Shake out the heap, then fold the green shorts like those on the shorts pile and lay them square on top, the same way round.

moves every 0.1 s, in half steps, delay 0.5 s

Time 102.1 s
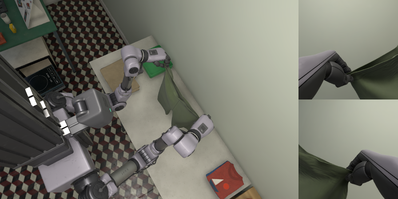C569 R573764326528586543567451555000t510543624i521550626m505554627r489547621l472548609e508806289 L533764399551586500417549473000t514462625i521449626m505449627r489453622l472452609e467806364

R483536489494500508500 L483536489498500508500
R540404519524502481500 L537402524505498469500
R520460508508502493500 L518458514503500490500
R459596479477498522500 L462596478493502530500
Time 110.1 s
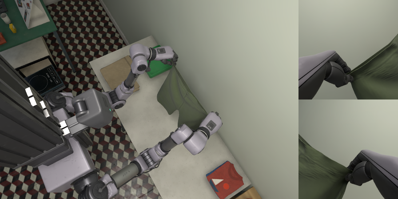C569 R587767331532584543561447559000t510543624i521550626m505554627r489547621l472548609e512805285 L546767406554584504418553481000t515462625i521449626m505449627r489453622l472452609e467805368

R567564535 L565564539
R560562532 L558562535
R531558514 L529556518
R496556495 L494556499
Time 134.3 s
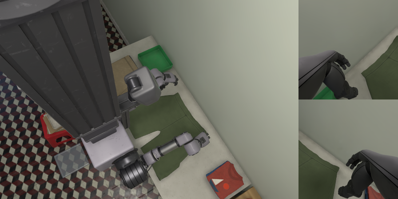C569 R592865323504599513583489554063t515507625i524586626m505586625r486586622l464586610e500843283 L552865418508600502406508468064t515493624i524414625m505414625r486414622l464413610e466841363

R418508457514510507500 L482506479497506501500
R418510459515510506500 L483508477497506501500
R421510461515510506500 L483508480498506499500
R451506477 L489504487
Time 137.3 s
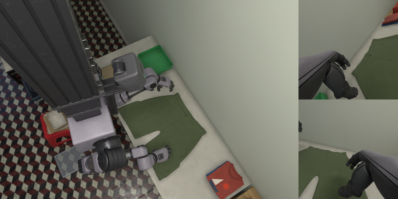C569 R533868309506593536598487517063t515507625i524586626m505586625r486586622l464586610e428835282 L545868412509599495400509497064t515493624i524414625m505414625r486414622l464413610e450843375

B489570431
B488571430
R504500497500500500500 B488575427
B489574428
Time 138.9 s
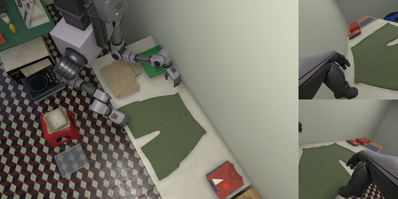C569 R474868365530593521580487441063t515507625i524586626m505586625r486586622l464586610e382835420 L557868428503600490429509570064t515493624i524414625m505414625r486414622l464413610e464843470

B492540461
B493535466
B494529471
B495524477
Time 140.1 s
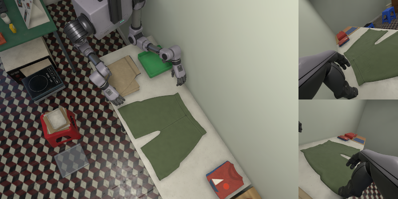C569 R467869398535593510557487419063t515507625i524586626m505586625r486586622l464586610e398835483 L565868431500599490455509589064t515493624i524414625m505414625r486414622l464413610e493844502

R504554493500498509500 L509554487504502502500
R505564491502498510500 L511564483504502500500
R505564491502496510500 L511564483504502500500
R504564493501496512500 L511564483504502500500
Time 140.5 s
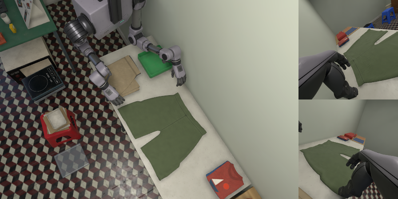C569 R466868398535593510556487419063t515507625i524586626m505586625r486586622l464586610e398835484 L565868430499599490455509589064t515493624i524414625m505414625r486414622l464413610e493844502

R504562493501496512500 L513566484504502500500
R505564494502498510500 L513564484504502500500
R505564491500498509500 L510566485504502502500
R505562491500496509500 L510564485504500502500
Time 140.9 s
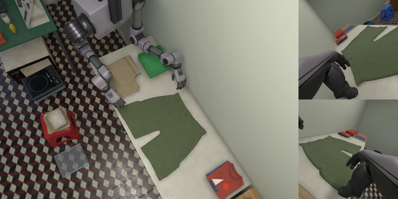C569 R467879396530595511558491419063t515507625i524586626m505586625r486586622l464586610e399836481 L567879428499600493456506590064t515493624i524414625m505414625r486414622l464413610e495844502

R504562493501496512500 L512562486504500500500
R503556495497498510500 L506554488
R503548499496500507500 L502550496
R501538503497500505500 L499538502500500500500
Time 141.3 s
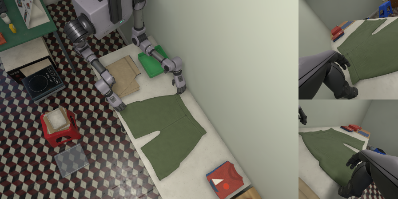C569 R468893395522597513561496421063t515507625i524586626m505586625r486586622l464586610e400839477 L569893424498600496457503590064t515493624i524414625m505414625r486414622l464413610e499843500

R499526502 L499526502
R498514499 L500512500
hold
Lm500499501
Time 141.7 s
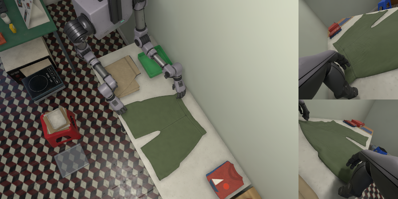C569 R468906393515598512563500422063t515507625i524586626m505586625r486586622l464586610e403841473 L571906422497600498458500591064t515493624i524414625m505414625r486414622l464413610e504842497

Rm500502501
R499504502500500500500t500501500i500499500m500499501r500498500l500499500 Lt500497500i500502500m500501501r500502500l500501500
R499506502497502496500t500505500i500496500m500495501r500495500l501496500 L499506502496500498500t500493500i500505500m500505500r500505500l501504500
R500506500494502495500 L500506500493500496500i500505500
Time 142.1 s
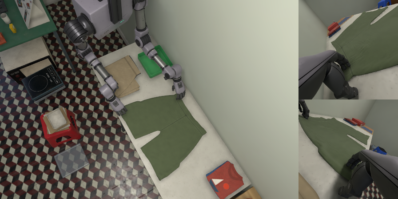C569 R468910393514598511563500422063t515507625i524586626m505585625r486586621l464586610e405841472 L571910422497600498458501591063t515493624i524414625m505415625r486414622l464413610e505841496

R500506500t500504500i500496500m500495500r500495500l501497500 L500506500495500497500t500495500i500505500m500505500r500505500l501503500
R501506498t500504500i500495500m500495500r500495500l501497500 L499504497t500496500i500505500m500504500r500505500l501503500
R502506496t500504500i500495500m500495500r500495500 L501506494i500505500m500504500r500505500l501503500
R502506496i500495500m500495500r500495500l501497500 L501506494t500495500i500505500m500504500r500505500l501503500
R502506496t500505500i499495500m500495500r500495500l501497500 L500506496i500505500m500504500r500505500l501503500
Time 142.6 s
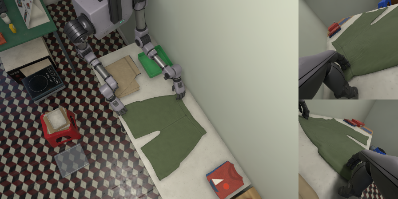C569 R468910393515598509563497422060t515509625i524585626m505583625r486584621l464584610e404841473 L571910421498600496458503591058t515490624i524417625m505417625r486416622l464415610e505842497

R502506496t500505500i499495500m500495500r500495500 L500506496i500505500m500504500r500505500l501503500
R502506496t500506500i499494500m500495500r500495500l501497500 L500506496t500494500i500505500m500504501r500505500l501503500
R502506496i499494500m500496501r500495500 L500506496i500505500m500504501r500505500l501503500
R502506496t499506500i499494500m500496501r500495500l501497500 L502506496t500494500i500505500m500504500r500505500l501503500
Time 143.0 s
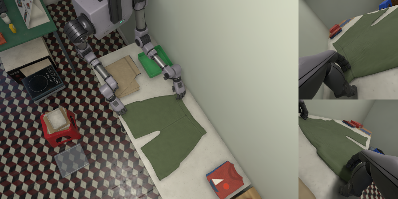C569 R469910392516598507562495422052t515510624i523579626m505577625r486578621l465580610e405841473 L572910420499600494458505591050t515488624i523423625m505423625r486422622l465420610e505841496

R502506496t499506500i499494500m500496501r500495500 L500506496t500494500i500505500m500505500r500505500l501503500
R501506498t500506500i499494500m500496500r500496500l501497500 L499506497i500505500m500504500r500505500l501503500
R501506498t500506500i499494500m500495500r500496500l501497500 L499506497t501494500i500505500m500504500r500505500l501504500
R501506498t500506500i499494500r500496500l501496500 L501506498t501494500i499505500m500504500r500505500l501504500
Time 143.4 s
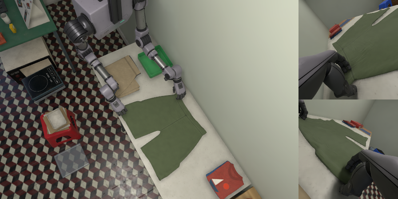C569 R470910391516598507562495422044t516512624i523572626m505571625r487572621l466576610e405841472 L572910419499600494458505591044t515487624i523428625m505428625r487429622l466424610e506841495

R504506497t500507500i499494500m500496501r500496500l501496500 L500506496t500494500i499506500m500504501r500505500l501504500
R504506497t500507500i499493500m500496501r500496500l501495499 L500506496t500494500i499506500m500504501r500505500l501506500
R501506498t500507500i499493500m500496501r500496500l501494499 L499506497t500494500i499506500m500504501r500505500l501506499
R501506498t500507499i499493499m500496500r500496500l501495500 L501506498t500494500i499506500m500505500r500505500l501507499
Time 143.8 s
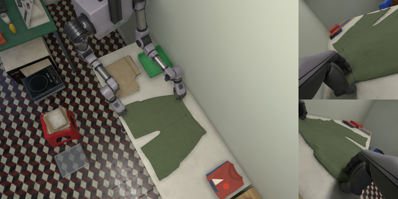C569 R471910390516598507562495422032t515518625i522564626m505565625r488565621l467573610e406842470 L573910418499600494458505591033t514482624i522434625m505434625r488435622l467428610e507841494

R501506498t500507499i499493498m500496500r500496500l501496500 L501506498t500494500i499507499m500505500r500505500l501506500
R501506498t500506500m500496501r500496500l501496500 L501506498t500493500i499507499m500505500r500506500
R500506500t500505500m500497501r500496501l501495500 L498506499t500493500i499506499m500504500r501506500l501504500
R499506502t500506500m500497501r500496501l501496500 Lt500492500i500506499m500504501r500505500l501505500
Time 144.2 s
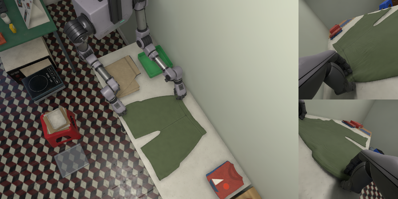C569 R472910388516598507562495422019t515524625i521556626m505559625r488560621l468567610e407842469 L574910416499600494458505591023t515478624i522441626m505440625r488441622l468433610e507840493

Rt500508500m500497501r500496500l501495500 Lt500491499m500504500l501505500
Rt500504499m500496500r500495500l501495500 Lm500505500l501505500
Rt500513496i500496498m500498499l501494500 Lt502476493i499510496m500505498l501506500
Rt503531488i499485494m500494497l501493500 Lt505459482i498519491m500509495
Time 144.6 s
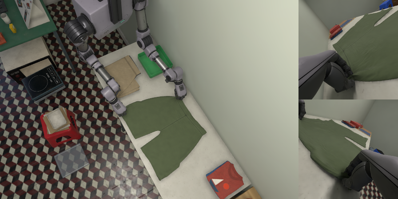C569 R473910387517598506562495422006t515530625i521549625m505553624r489554621l469561609e407842468 L574910415500600493458506590010t515472625i521448626m505446625r489448622l469441609e508840492

Rt506545476i498477488m500490494 Lt508448470i498527485m500513492
Rt507549470i498473485m500488493 Lm500514492
Rm500487493 Lt508450470
R498502504i498473485 L498506504
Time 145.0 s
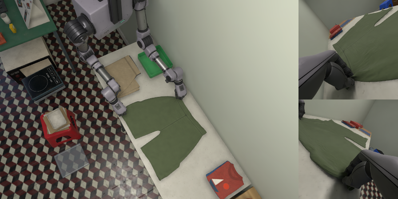C569 R473910387517598506562495422002t515533626i521550625m505549625r489549622l470555609e408842468 L574910415500600494458506590004t515470626i521451625m505450626r489453622l471447610e508839492

R501476498502500496500 L500494500497500501500m500515492
R504448493501500494500 L501482498
R506434488499500493500 L500478496496500500500
R508440489499500493500t509547471 L502478496496500500500
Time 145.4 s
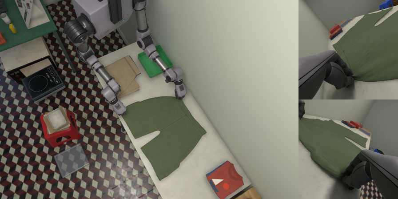C569 R473910387517598506562495422000t515535625i521550625m505549625r489547622l472548609e408842468 L574910415500600494458506590000t515466625i520452625m505450625r489453622l472451610e508839492

R508444489501500494500 L501482498496500500500
R507446486501500494500 L501482498496500500500
R510444481499500493500 L501482498496500500500
R513446480 L502482496496500500500
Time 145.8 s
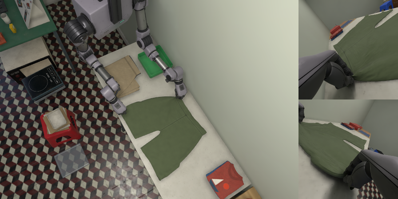C569 R474903386519598507562493422000t513536624i521550625m505550625r489547622l472548609e407842468 L574908414499600492458507590000t515466625i520452625m505450626r489453622l472451610e508840492

R513448480500500496500 L502484496496500500500
R514450478501500494500 L502482496496500498500
R514452473498500495500 L502484496496500498500
R517452473497500496500 L503484495496500500500
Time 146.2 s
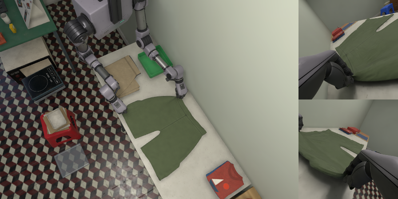C569 R476891383524597507561490422000t513537624i521550625m505550625r489547622l472548609e407843467 L574903414500599489458510590000t514466625i520452625m505450626r489453622l472451610e507840493

R519454472497500496500 L505484496496500500500
R520456470497500496500 L503482495496500500500
R519458467497500496500 L500484496496500500500
R520458465496500498500 L501484494496500500500
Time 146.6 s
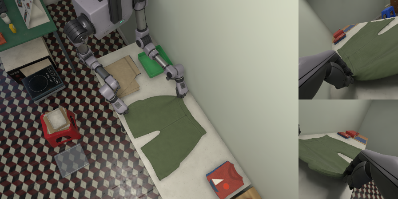C569 R479880378528596506561488422000t513537624i521550625m505550625r489547622l472548609e408844463 L575900413500599486458513590000t514466625i520452625m505450626r489453622l472451610e506841494

R520462465496500498500 L504484493496500500500
R521464464497500496500 L504484493496500500500
R523466460497500496500 L504484493496500500500
R522470462496500498500 L504486493496500500500t510453471
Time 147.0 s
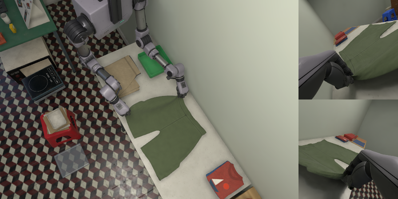C569 R483870372530595504561484422000t513537624i521550625m505550625r489547622l472548609e411845457 L575896412500598483458516589000t514465625i520452625m505450626r489453622l472451610e506841494

R515482476 Lm500517490
R505492491 L503496499498500499500
hold
hold
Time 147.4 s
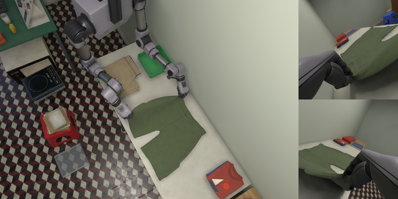C569 R487862364532595502560481422000t513537624i521550625m505550625r489547622l472548609e415845448 L576893410501598479457519588000t511463624i520452625m505448627r489453622l472451610e506841494

hold
hold
hold
hold
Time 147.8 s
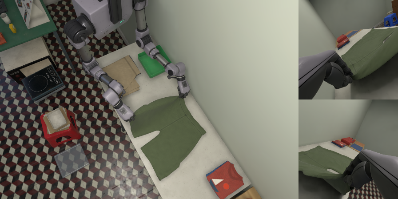C569 R490859360533595501560480423000t513537624i521550625m505550625r489547622l472548609e418845442 L576891409501597477457521588000t511463624i520452625m505448627r489453622l472451610e507841494

hold
hold
hold
hold
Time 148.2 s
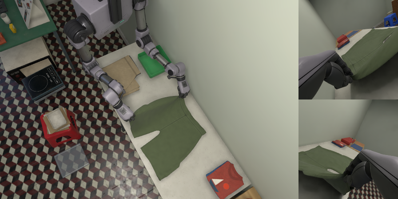C569 R490859360533595501560480423000t513537624i521550625m505550625r489547622l472548609e418845442 L576891409501597477457521588000t511463624i520452625m505448627r489453622l472451610e507841494

B502499500
B509498500
B521495500
B534492500
L503498495 B545489500
